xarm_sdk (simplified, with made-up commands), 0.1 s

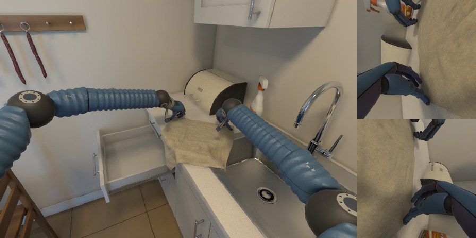R 1095 -135 929, 42 -33 -85, 68 73 5, 38, tips 15 15 144, 23 68 142, 6 68 142, -11 68 137. L 1078 177 930, 41 34 -85, -70 71 -6, 37, tips 15 -16 144, 23 -67 142, 6 -67 142, -11 -68 137. Camera 241 -167 1457, 80 31 -51, 36 -93 0
right.set_servo_cartesian([1095.0, -134.7, 929.2, 176.7, 32.0, 135.0])
right.set_gripper_position(276)
right.move_thumb(15.0, 15.1, 144.4)
right.move_index(22.7, 67.9, 141.9)
right.move_middle(6.2, 67.7, 142.3)
right.move_ring(-10.6, 68.3, 137.5)
left.set_servo_cartesian([1077.8, 176.7, 929.7, -176.2, 32.0, -133.2])
left.set_gripper_position(270)
left.move_thumb(15.1, -15.6, 144.4)
left.move_index(22.9, -67.5, 142.3)
left.move_middle(5.9, -67.4, 142.2)
left.move_ring(-10.5, -68.3, 137.3)

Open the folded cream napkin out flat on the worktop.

right.set_servo_cartesian([1095.4, -134.2, 925.4, 176.3, 31.6, 135.3])
right.set_gripper_position(275)
right.move_thumb(15.2, 14.9, 144.4)
right.move_index(23.5, 68.7, 142.6)
right.move_middle(6.3, 67.3, 142.2)
right.move_ring(-10.6, 67.5, 137.4)
left.set_servo_cartesian([1078.5, 175.9, 925.0, -176.2, 32.0, -133.2])
left.move_thumb(14.6, -15.4, 144.5)
left.move_index(22.7, -67.8, 142.1)
left.move_middle(5.9, -67.4, 142.3)
left.move_ring(-10.5, -68.7, 137.3)
